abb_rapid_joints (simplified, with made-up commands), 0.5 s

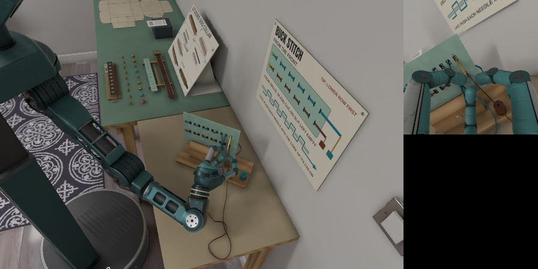R joints 86 51 34 122 -110 59, 348 -505 152, 100 1 -2, -1 -52 -85, 16, tips 0 -16 136, 15 8 137, -14 8 136. Torso joints 504. Base. Camera -194 -753 889, 56 37 -74, 59 -81 4
MoveAbsJ [86.2,51.1,34.3,122.4,-109.5,58.9], v10, fine, tool0;
g_MoveTo 16.1;
Set_thumb [0.0,-15.9,136.3];
Set_index [14.6,8.4,136.5];
Set_middle [-14.1,8.2,136.2];
Set_torso [504.5];
Set_base [0.0,0.0,0.0];

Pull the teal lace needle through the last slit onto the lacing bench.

MoveAbsJ [86.0,50.3,35.8,124.0,-109.1,61.0], v20, fine, tool0;
g_MoveTo 16.0;
Set_index [15.0,8.7,136.9];
Set_middle [-14.5,7.7,136.1];
